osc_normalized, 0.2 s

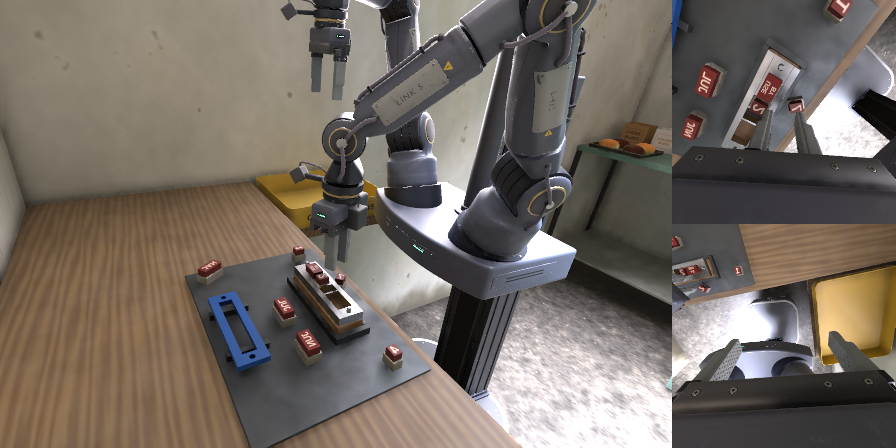R 351 -134 1202, 0 0 -100, 0 -100 0, 110. L 427 137 942, 0 0 -100, -85 -53 0, 27. Camera 690 661 1295, -40 -81 -43, -91 41 7

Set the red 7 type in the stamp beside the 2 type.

[0.000, 0.000, 0.000, 0.000, 0.000, 0.000, -1.00, -0.080, -0.036, -0.039, 0.001, -0.002, 0.292, 0.52]
